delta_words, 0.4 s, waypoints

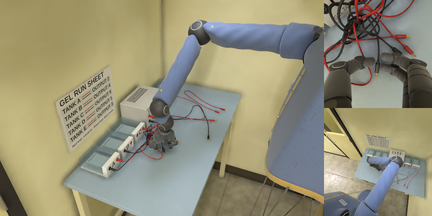R -18 997 1108, -8 92 38, 97 -2 25, 11, tips 0 -18 159, 15 15 160, -15 16 160. Base. Camera 1016, -1 55 83, 100 2 0

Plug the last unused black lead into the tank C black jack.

R near 1 close 11t500507500i500491500m500492500 B500500500
